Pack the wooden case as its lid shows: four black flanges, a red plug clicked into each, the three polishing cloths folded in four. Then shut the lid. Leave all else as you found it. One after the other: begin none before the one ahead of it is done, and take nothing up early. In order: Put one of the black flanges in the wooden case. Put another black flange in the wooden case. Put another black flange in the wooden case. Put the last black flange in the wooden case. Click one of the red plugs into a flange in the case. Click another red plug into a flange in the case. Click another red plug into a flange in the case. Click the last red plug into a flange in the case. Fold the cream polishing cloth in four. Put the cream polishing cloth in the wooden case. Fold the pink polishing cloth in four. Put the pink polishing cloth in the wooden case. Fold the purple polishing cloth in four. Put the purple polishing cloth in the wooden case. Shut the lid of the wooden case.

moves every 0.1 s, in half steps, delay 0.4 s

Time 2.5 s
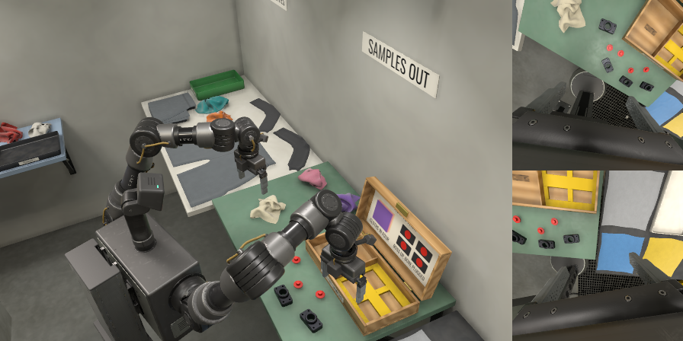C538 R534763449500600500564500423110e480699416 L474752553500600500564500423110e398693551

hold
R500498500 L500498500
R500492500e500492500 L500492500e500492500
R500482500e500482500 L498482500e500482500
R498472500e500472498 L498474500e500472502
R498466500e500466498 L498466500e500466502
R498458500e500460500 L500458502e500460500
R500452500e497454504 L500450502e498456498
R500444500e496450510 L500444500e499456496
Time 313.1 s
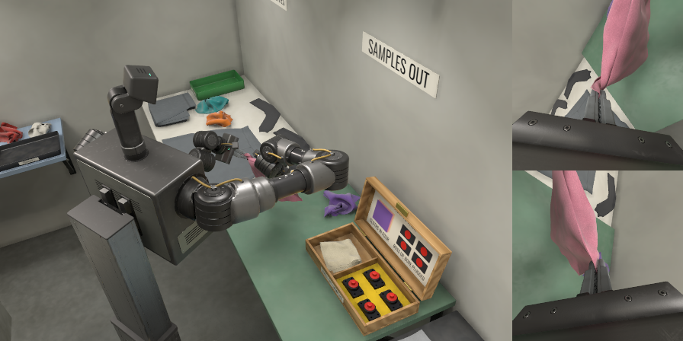C538 R503777599527569567547430554003e536715518 L464777630559569541458570442002e378785589

hold
hold
hold
hold
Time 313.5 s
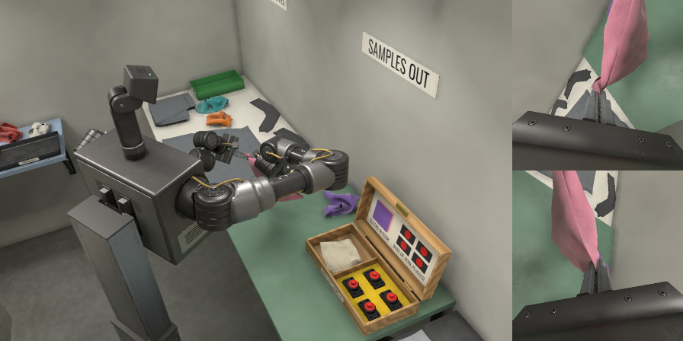C538 R503777599527569567547430554003e536715518 L464777630559569541458570442002e378785589

hold
hold
hold
hold
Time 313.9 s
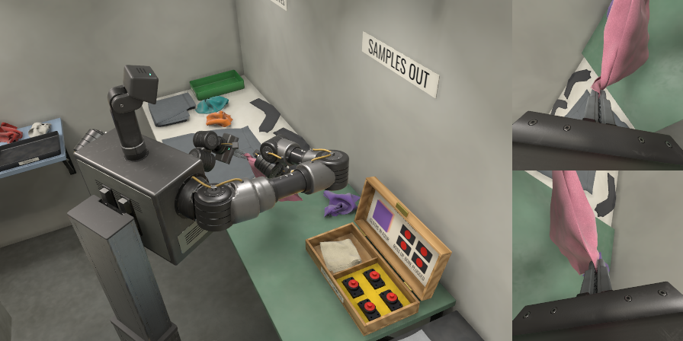C538 R503777599527569567547430554003e536715518 L464777631559569541458570442002e378785589

hold
hold
hold
hold
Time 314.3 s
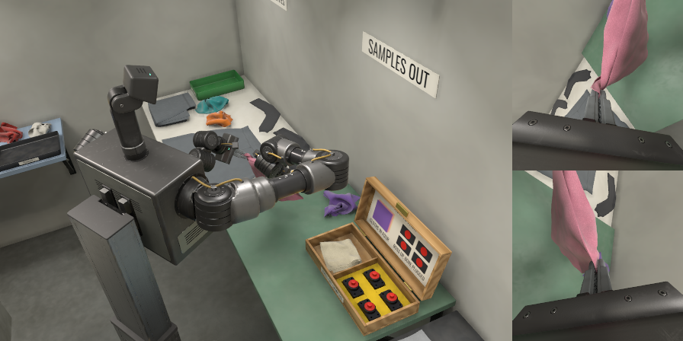C538 R503777599527569567547430554003e536715518 L464777630559569541458570442002e378785589

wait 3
Le500510478
Le500514464
Le503514460
L500498498500500498500e506512463
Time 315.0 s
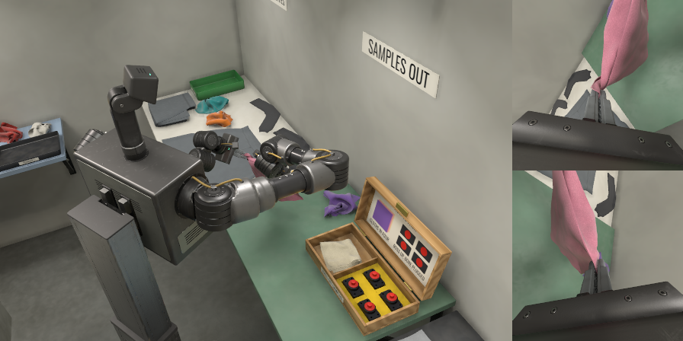C538 R503777599527569567547430554003e536715518 L464777630559569541458570442002e378785589

Le508510465
Le510508465
Le512504467
Le515502468
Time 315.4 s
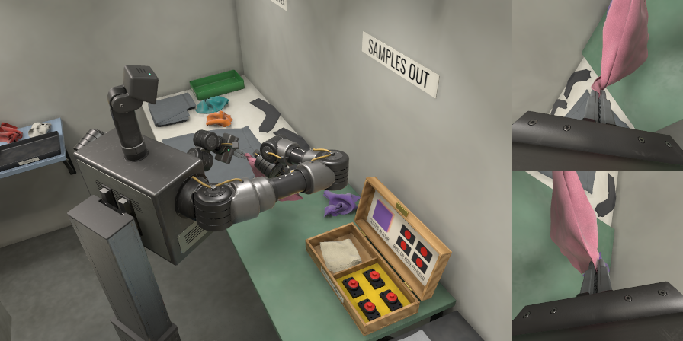C538 R503777599527569567547430554003e536715518 L464777630559569541458570442002e379788582

Le517502470
Le519500473
R500500500 L500500500498498498500
L500500502497496495500
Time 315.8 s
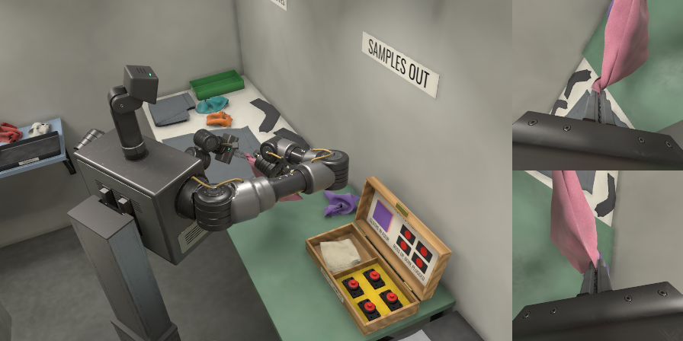C538 R503777599527569567547430554003e536715518 L464777630560569541459570442002e381789575

R500502502 L502498500491490492500
R501504504 L502496500488486490500
R501506504498498502500 L504496503484482485500
R501506504 L506496503481478483500
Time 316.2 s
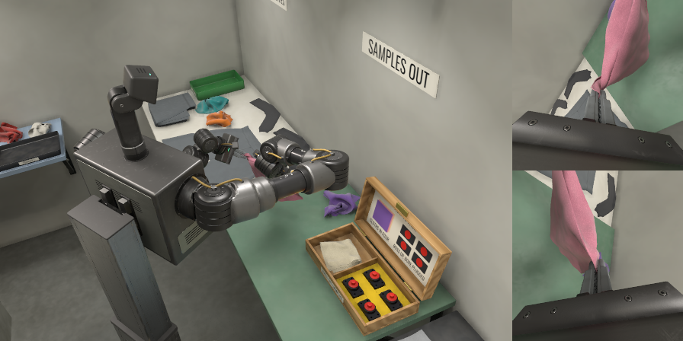C538 R503777599527569567547430554003e536715518 L464777631560568541460570441002e383789572

R503506505 L508494503479474480500
R503506507 L506494503479474480500
R501506506 L506494503477474478500
R501506506500500500500 L506494503477474478500
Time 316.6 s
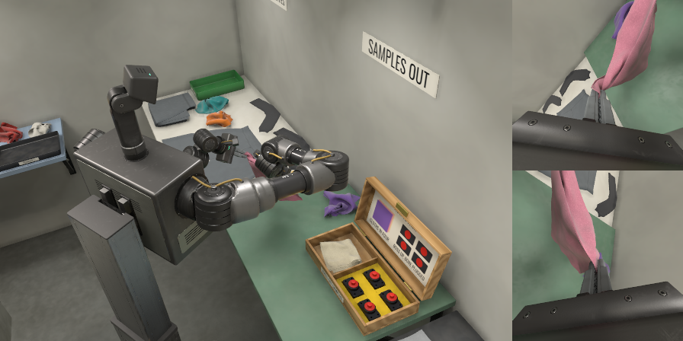C538 R503778600526570567547430555003e536715518 L465776631562567541475566429002e384789571

R501506506 L506494503477474478500
R501506506500500502500 L506494503479474480500
R501506506 L506494503479474480500
R503506507e498496502 L505494505477474478500
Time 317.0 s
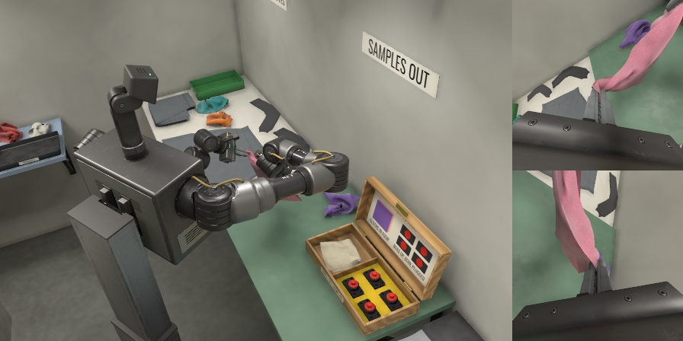C538 R504779602526570567547431555003e536717518 L466775632564564542499556417002e383789572

R501506506498500500500 L506494503477476478500
R503504505 L506494501477474478500
R501504504 L506494503479474480500
R501506506500500502500 L505496505477474480500
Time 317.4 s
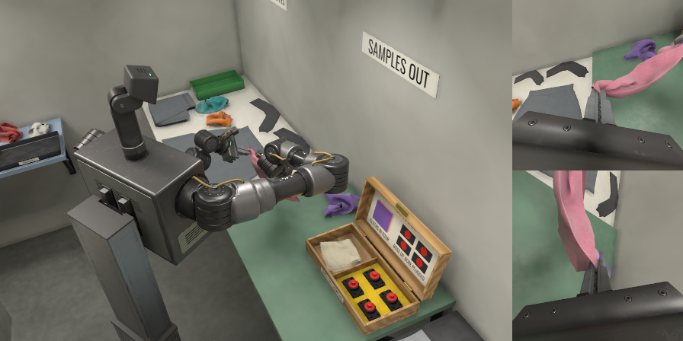C538 R504781603525570566548431555003e536717518 L467774632565562544522540411002e382789574

R501506506 L505496505477474478500
R503504507 L505496505477474478500
R503502505 L506496503477474480500
R501502504 L506496503477474480500
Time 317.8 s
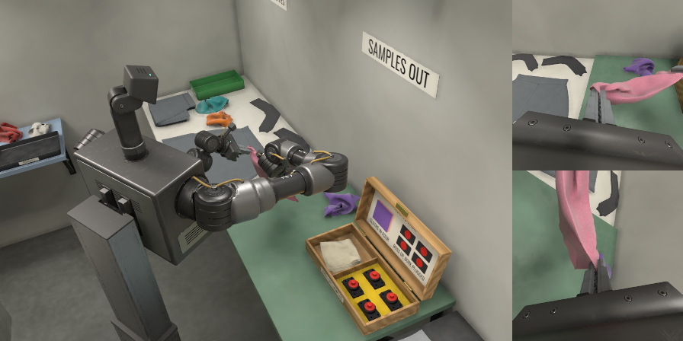C538 R505782604525571566548432555003e535717518 L468773633565559547543521412002e380789578

R501504504498500500500 L503498505477476480500
R503504505 L503498505477476480500
R503502505 L504498501475476480500
R503500505 L503498505475474480500
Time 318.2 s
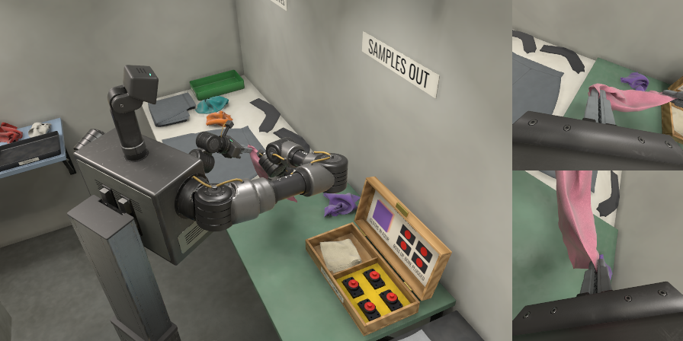C538 R505782605525571566548432555003e535718518 L470772634565557549561499421002e379788583

R501500504 L504500503475476480500
R504500503 L503500505477476482500
R504500503 L504500503475476482500
R503500505 L503498505475474480500
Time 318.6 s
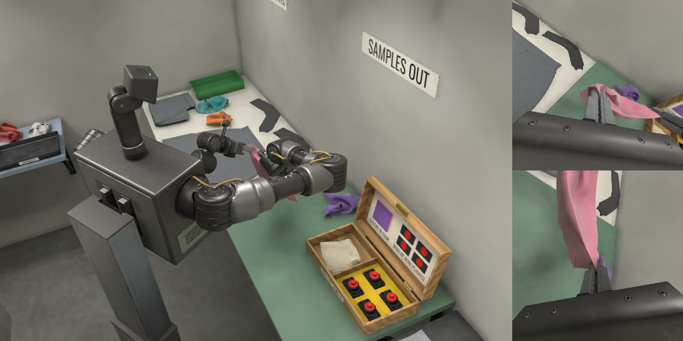C538 R506783607525572565548433556003e535718519 L470772634565557551572477434002e381787583

R503500505 L503500505475474480500
R503500505 L503500505475474480500
R504498503 L503500505475476480500
R504498503 L504500503477476480500
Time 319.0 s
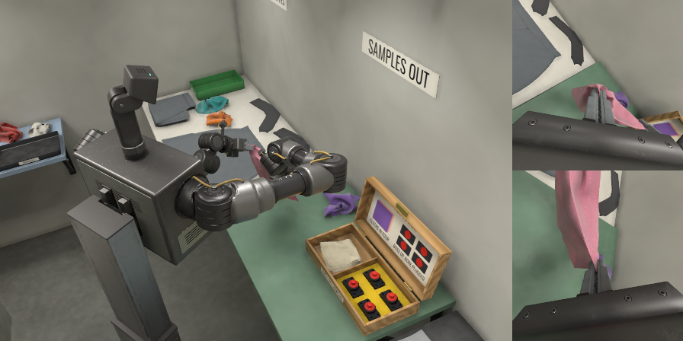C538 R507783607525572565548433556003e535718519 L471772635564557552577456453002e384786584

R504498503 L504500503477474482500
R501500504 L504500503475474482500
R501500504 L501502506475476480500
R502498502 L501502504475476480500
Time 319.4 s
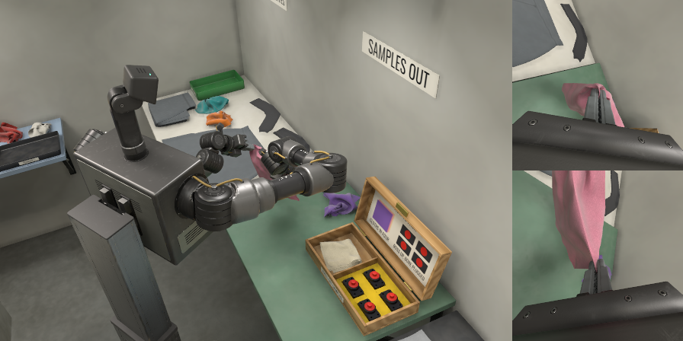C538 R508783608525572565548433556003e535718519 L472772636563557553575437479002e387785582

R504496501 L502502502477474480500
R504496501 L501500504477474480500
R504498501 L499504504475474480500e520494487
R504496501 L499502504477474482500e509494508
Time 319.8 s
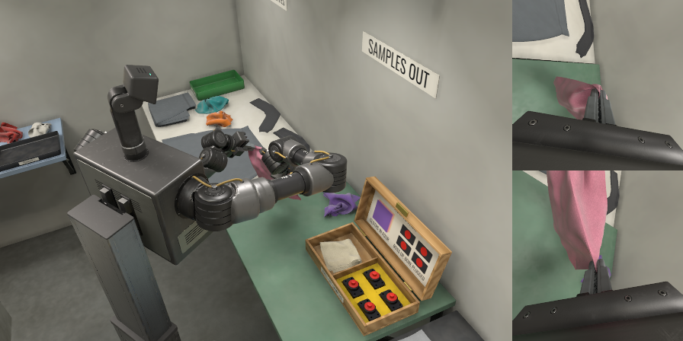C538 R508783609525572565548433556003e535718519 L472772637561558554567426504002e392783580

L499502504477474482500e509492508
R502494502502498498500 L499502504477474480500e509494506
R502496500 L499504504477474480500e507496507
R504494499 L499504504477474482500
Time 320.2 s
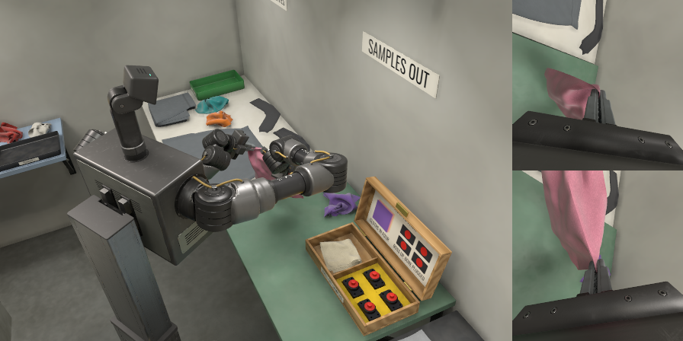C538 R509782609525572565548433556003e535718519 L473772637559558555554420526002e396782578

R502494498 L497502504477474482500e512492500
R502494498 L498504502477472480500e513494496
R502494498 L497504504477472480500e510494500
R502494500502500498500 L498504502477474482500e512496504
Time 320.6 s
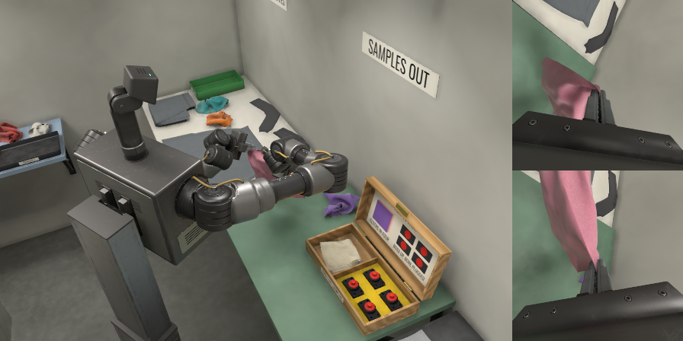C538 R509781609525571566548432555003e535717518 L472773638557560556534421550002e398781579

R502494498 L500502502482480485500
R502496498 L500502500491490492500
hold
hold
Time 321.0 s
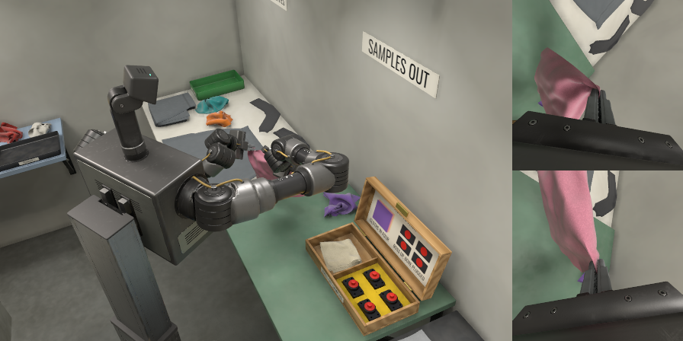C538 R510780609525570566547431555003e536717517 L472774639555561557514426566002e400779579

hold
hold
hold
hold
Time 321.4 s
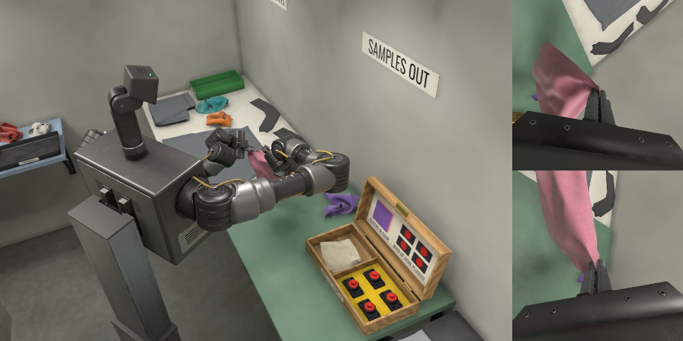C538 R510780609526570567547431555003e536716517 L472774639554562557509428569002e401779578

hold
hold
hold
hold
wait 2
